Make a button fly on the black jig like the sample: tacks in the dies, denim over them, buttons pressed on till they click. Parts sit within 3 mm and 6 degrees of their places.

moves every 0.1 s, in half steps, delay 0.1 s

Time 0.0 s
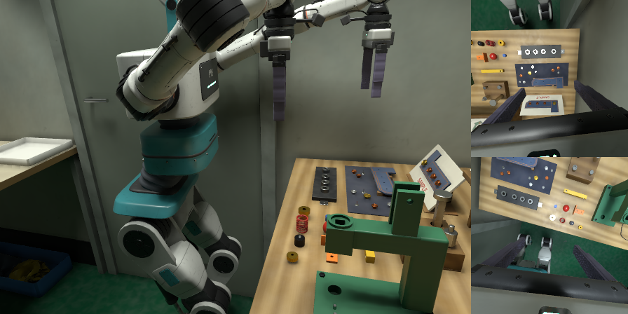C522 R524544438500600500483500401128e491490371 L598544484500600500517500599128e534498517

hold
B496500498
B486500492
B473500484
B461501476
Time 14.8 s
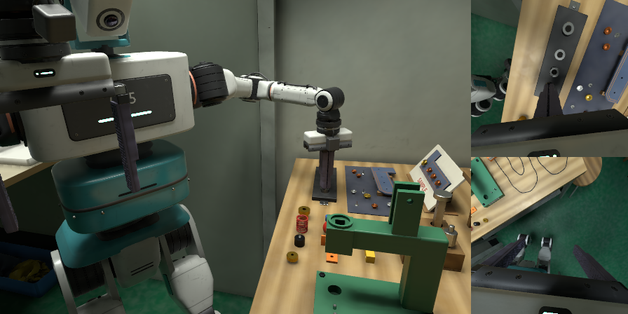C522 R447544333500600500418500442128e377491310 L562611463500600500599500515002e510542518

hold
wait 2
L500486500e498508499
L504474495
L523480478
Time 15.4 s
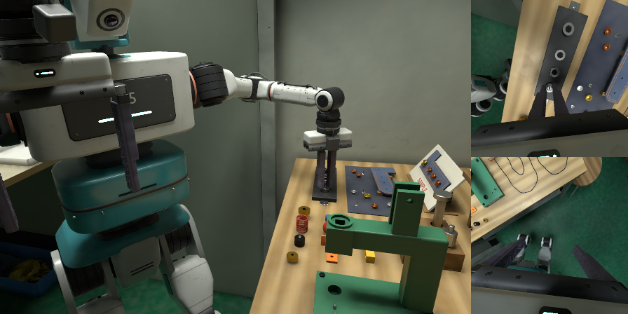C522 R447544333500600500418500442128e377491310 L562610463500600500599500515016e510543518

L544494458
L553506448
L553512448e568484460
L550514451e561486459
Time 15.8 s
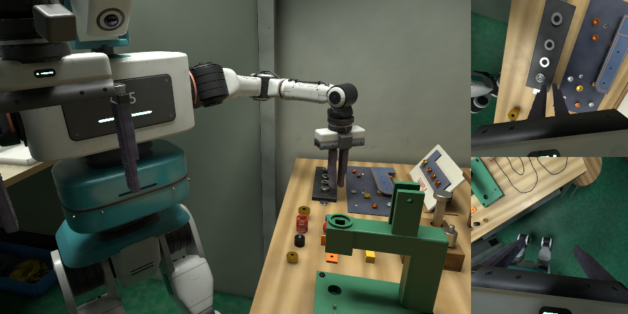C522 R447544333500600500418500442128e377490310 L570608456500600500599500515016e521540513

L546514455e550486463
L534510468
L521506481
L509504492
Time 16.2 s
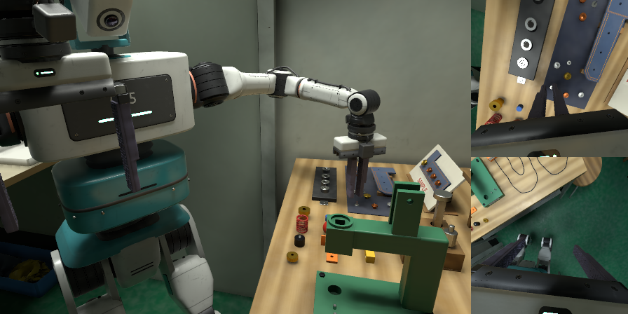C522 R447544333500600500418500442128e377490310 L579611446500600500599500515016e532536505

hold
hold
hold
hold
L498512499
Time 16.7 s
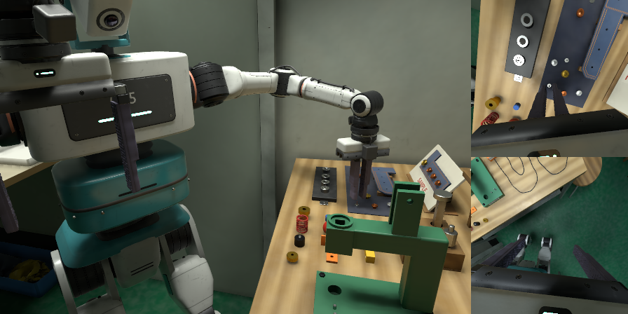C522 R447544333500600500418500442128e377491310 L581611445500600500599500515016e534536504

L498526499
L500526500
L500516500
L500508500
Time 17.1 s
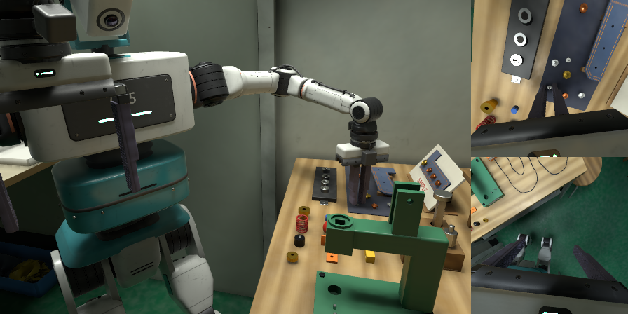C522 R447544333500600500418500442128e377491310 L580616445500600500599500515016e534535503

hold
hold
L500500500500502500484
hold
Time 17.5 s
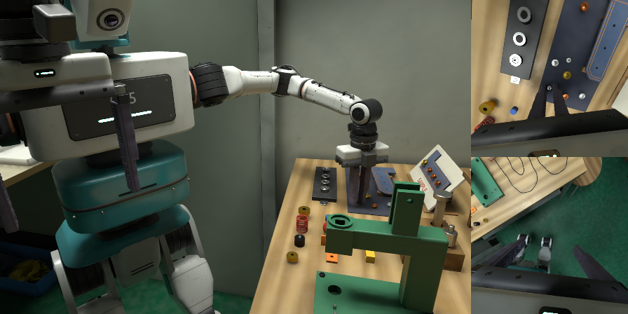C522 R447544333500600500418500442128e377491310 L580616445500600500599500515016e534535503

hold
hold
hold
hold
L500484500
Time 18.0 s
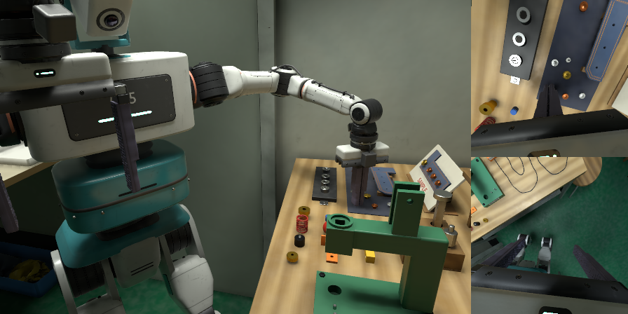C522 R447544333500600500418500442128e377491310 L580616445500600500599500514002e534535503

L497470503
L491462518
L482462535
L475470547e456524532
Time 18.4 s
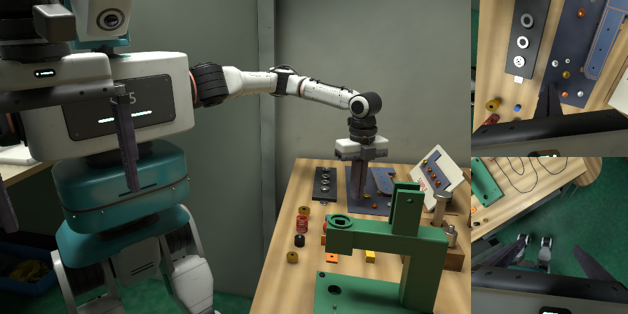C522 R447544333500600500418500442128e377491310 L580611447500600500599500514002e532536505

L473480553
L472488554
L469494557
L469500557e447514527
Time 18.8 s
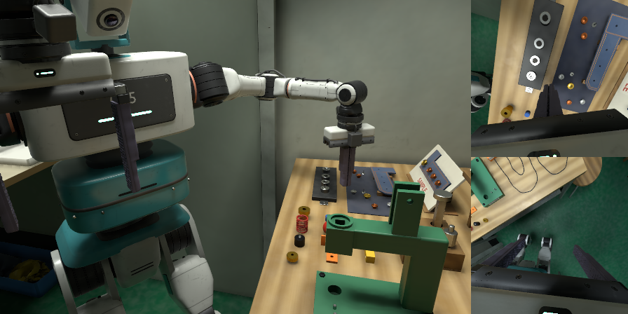C522 R447544333500600500418500442128e377490310 L574606458500600499599500514002e522540512

L472502554e447516524
L480502540
L487504526
hold
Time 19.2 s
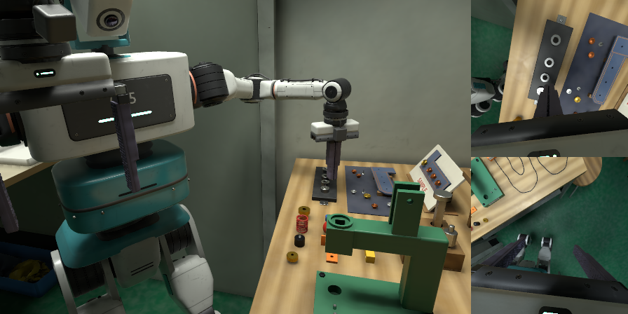C522 R447544333500600500418500442128e377491310 L568606469500600499599500514002e511543518

L497500503
L500500500
hold
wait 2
L495504509
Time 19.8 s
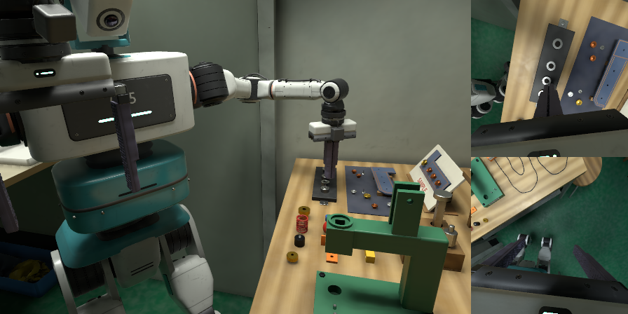C522 R447544333500600500418500442128e377491310 L567606470500600500599500514002e509543518

L491508518
L489512517501498498500
L494514511
L496514505
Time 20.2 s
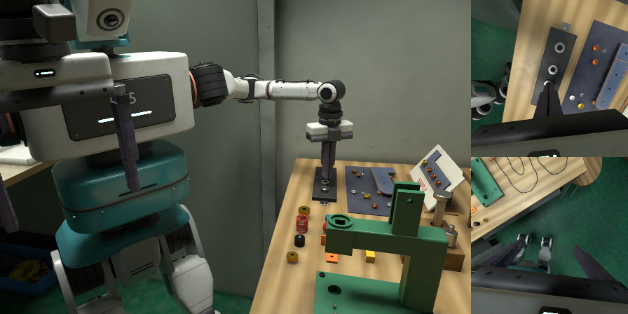C522 R447544333500600500418500442128e377491310 L566608473501600500599499514002e506543519

L499514502
L500512500
L500508500500500500514e498508499
hold
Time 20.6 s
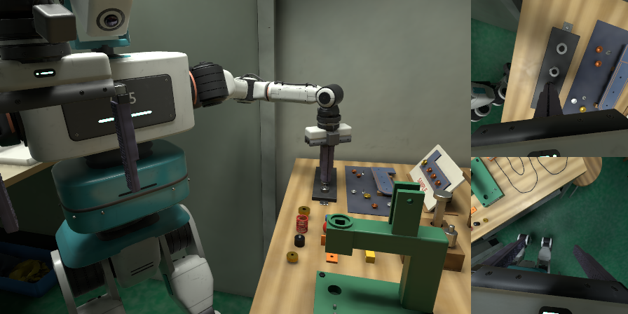C522 R447544333500600500418500442128e377491310 L565611474501600500599499515002e506543520

hold
hold
hold
hold
L500486500
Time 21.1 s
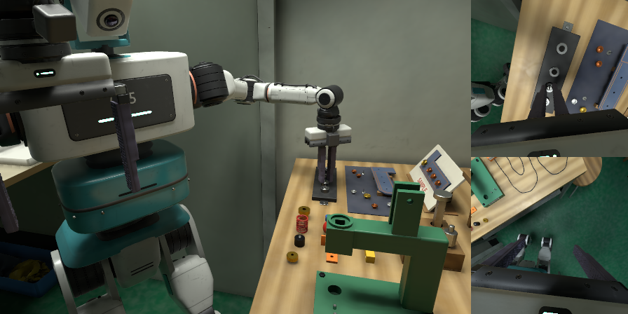C522 R447544333500600500418500442128e377491310 L565611474501600500599499515016e505544519

L504474498
L530480488
L560494477
L580506467e581488463
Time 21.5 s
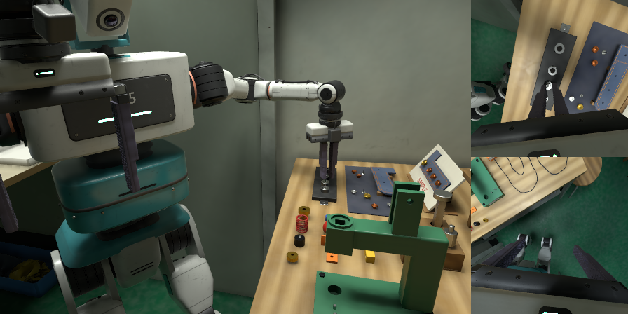C522 R447544333500600500418500442128e377491310 L568608473501600500599499515016e508543519

L587512465e581488457
L579514469e568484460
L564512475e553482466
L544510484e536488475
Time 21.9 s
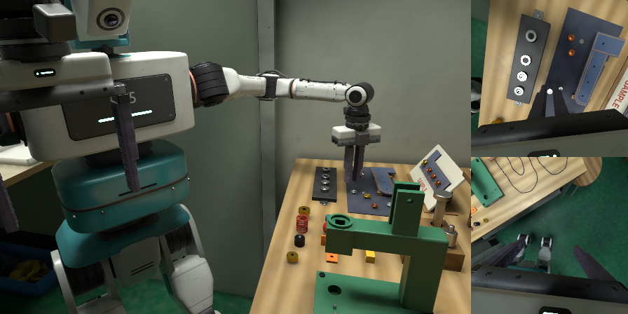C522 R447544333500600500418500442128e377490310 L585610466500600500599500515016e525540510

L529506490
hold
hold
hold
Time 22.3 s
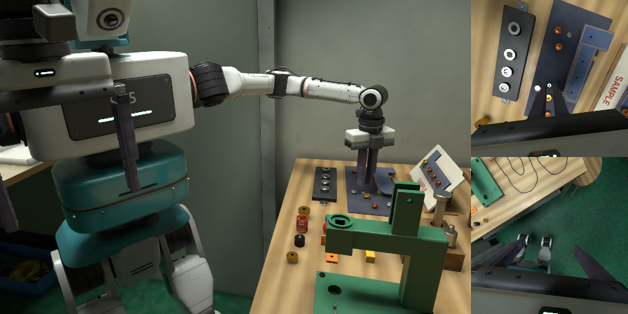C522 R447544333500600500418500442128e377490310 L592611463500600500599500515016e531537506

hold
hold
L500514500
L500528500499502502500
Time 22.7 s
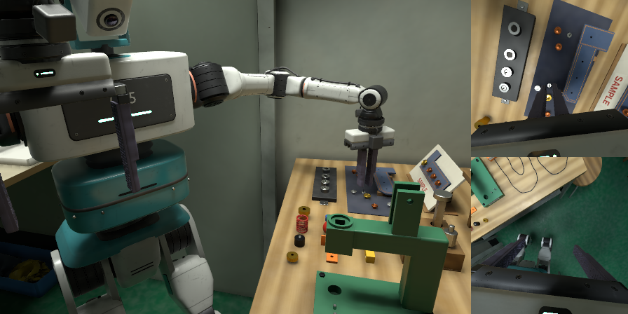C522 R447544333500600500418500442128e377490310 L592611463501600500599499515016e530538506

L500526500
L500518500500500500500
hold
hold
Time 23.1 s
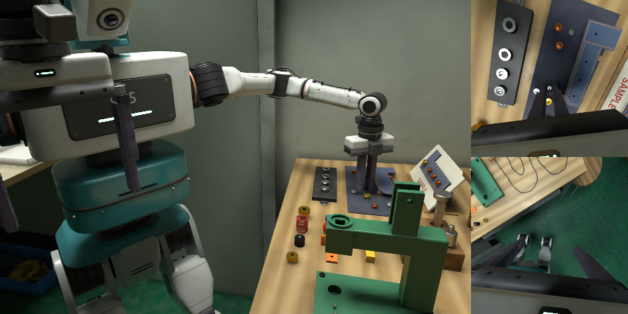C522 R447544333500600500418500442128e377490310 L592616463500600500599500514016e531537506

hold
L500500500500500500484
hold
hold
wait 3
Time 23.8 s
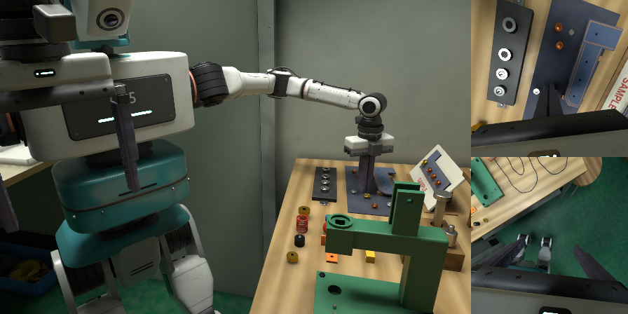C522 R447544333500600500418500442128e377490310 L592616463500600500599500514002e531537506

hold
hold
L500486500
L496470502500502500500
L479460516500510500500
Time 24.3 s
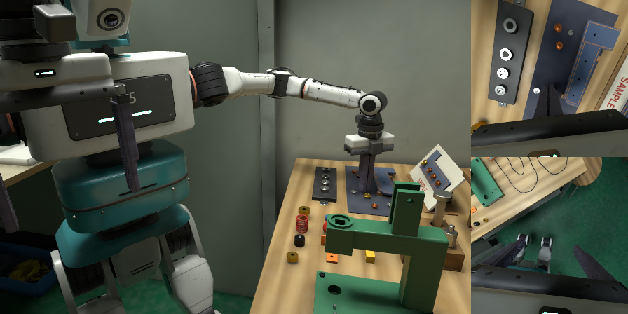C522 R447544333500600500418500442128e377490310 L592614463500600500599500514001e531537506

L461458533500518500500e458520530
L441466547502522501500e437528539
L429480556502522501500
L434492552502524501500
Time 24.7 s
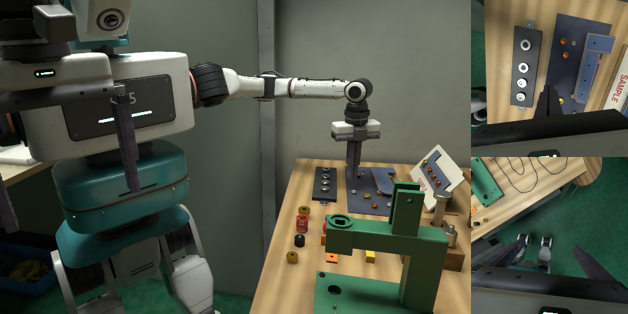C522 R447544333500600500418500442128e377491310 L582606471501600500600499501001e522541512

L446500544500522503500
L463504529499512502500
L478504518500504500500
L491502508
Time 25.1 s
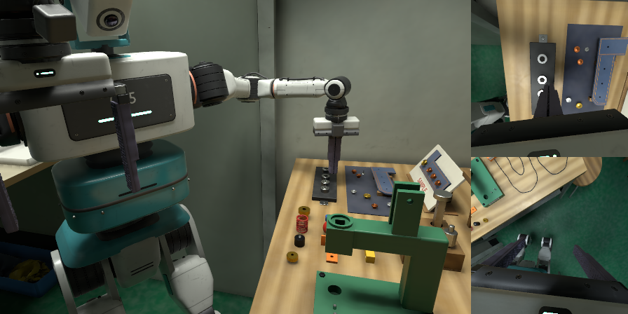C522 R447544333500600500418500442128e377490310 L572606479500600500599500488001e508542519

hold
L500500500
hold
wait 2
L491504514e489510501
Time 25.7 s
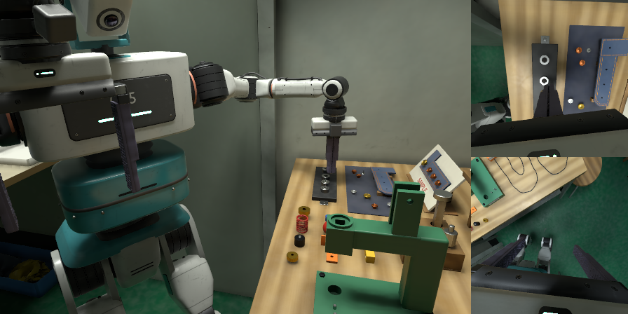C522 R447544333500600500418500442128e377491310 L571606480500600500599500488001e507542519

L485510524
L485514521
L490514512
L496514505
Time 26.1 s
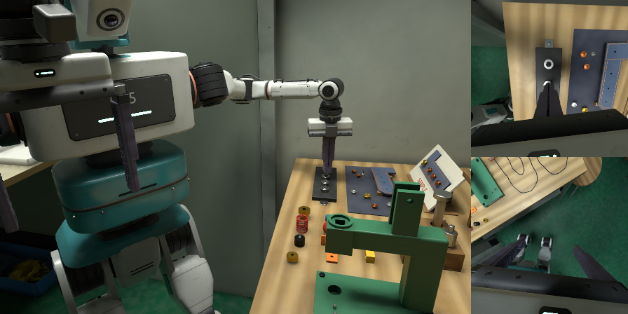C522 R447544333500600500418500442128e377491310 L569608484501600500599500488001e503544520

L500514503
L502510501
L500508500500500500514
hold
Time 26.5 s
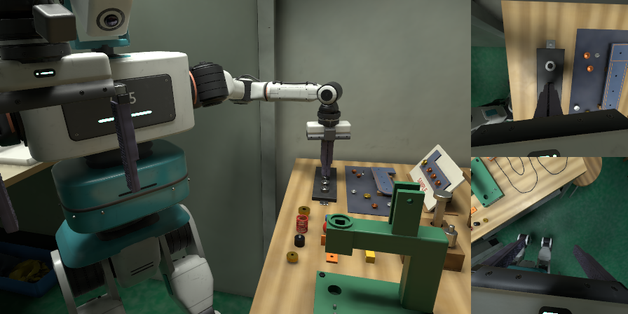C522 R447544333500600500418500442128e377491310 L568611484500600500599500488001e502544520

hold
hold
hold
hold
L500486500
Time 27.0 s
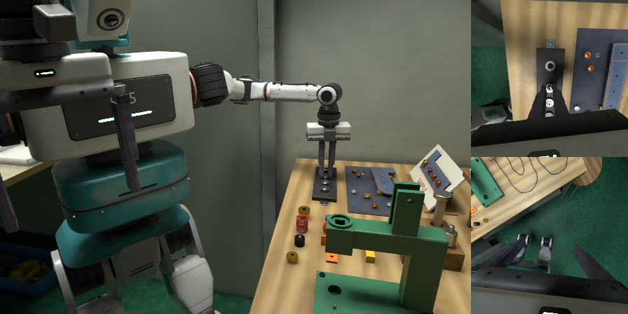C522 R447544333500600500418500442128e377491310 L568611484500600500599500488015e502544520

L506474502
L531480510500502500500e523496493
L559492519499506502500e545496485
L578502524499506502500e558492480
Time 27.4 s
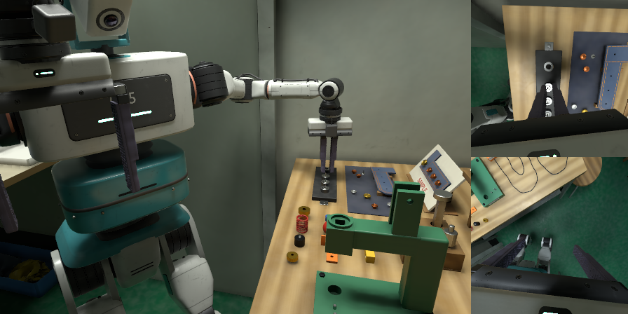C522 R447544333500600500418500442128e377490310 L571608485501600500599499488015e504543520

L585506528500506500500e561490475
L587510529501506498500e565486470
L588512528501506498500e563484466
L578512524501506498500e556486466
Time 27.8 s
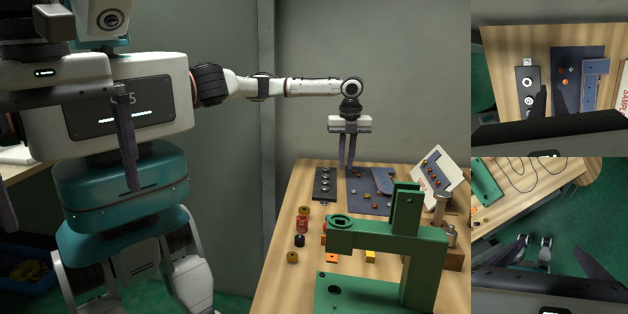C522 R447544333500600500418500442128e377491310 L589609491499600499599501483015e518541515

L565510522
L546508517503502497500
L531506510
hold
